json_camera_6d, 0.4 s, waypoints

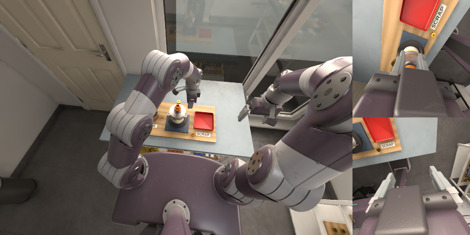R 340 7 588, 0 49 87, 99 10 -6, 94. L 82 -82 785, 1 49 87, 3 87 -49, 33. Base. Head 7 60. Camera 878, 0 -49 -87
{"right": {"position": [0.340, 0.007, 0.588], "rotation": [0.121, -0.863, 0.491, 0.993, 0.105, -0.060], "gripper": 0.094}, "left": {"position": [0.082, -0.082, 0.785], "rotation": [1.000, -0.030, 0.004, 0.028, 0.871, -0.490], "gripper": 0.033}, "base": [0.000, 0.000, 0.000], "head": [0.121, 1.052]}

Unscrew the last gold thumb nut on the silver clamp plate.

{"right": {"position": [0.340, 0.007, 0.588], "rotation": [0.121, -0.863, 0.490, 0.993, 0.104, -0.061], "gripper": 0.094}, "left": {"position": [0.053, -0.106, 0.796], "rotation": [0.638, 0.670, -0.380, -0.770, 0.561, -0.304], "gripper": 0.033}, "base": [0.000, 0.000, 0.000], "head": [0.121, 1.052]}
